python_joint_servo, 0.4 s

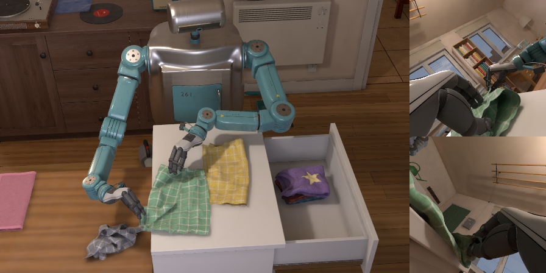R joints 61 18 -9 41 123 -53 -98, 748 -206 234, 65 65 -41, 29 29 91, 0, tips 15 40 126, 23 50 126, 4 47 126. L joints 82 17 -83 109 2 -63 75, 567 -90 248, 56 -32 -77, -66 39 -64, 30, tips 15 -24 124, 21 -70 125, 4 -69 125. Torso joints 241. Base. Camera 1986 -29 1600, -76 2 -65, 5 100 -2
right.servo_j([1.069, 0.308, -0.158, 0.719, 2.147, -0.926, -1.705])
right.gripper.move(0.000)
right.move_thumb(0.015, 0.040, 0.126)
right.move_index(0.023, 0.050, 0.126)
right.move_middle(0.004, 0.047, 0.126)
left.servo_j([1.424, 0.302, -1.448, 1.904, 0.031, -1.092, 1.305])
left.gripper.move(0.030)
left.move_thumb(0.015, -0.024, 0.124)
left.move_index(0.021, -0.070, 0.125)
left.move_middle(0.004, -0.069, 0.125)
torso.move(0.241)
base.move(0.000, 0.000, 0.000)

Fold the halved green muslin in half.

right.move_thumb(0.016, 0.050, 0.122)
right.move_index(0.021, 0.043, 0.123)
right.move_middle(0.004, 0.045, 0.125)
left.servo_j([1.423, 0.299, -1.449, 1.897, 0.030, -1.089, 1.305])
left.gripper.move(0.017)
left.move_thumb(0.015, -0.031, 0.124)
left.move_index(0.021, -0.063, 0.125)
left.move_middle(0.004, -0.061, 0.125)
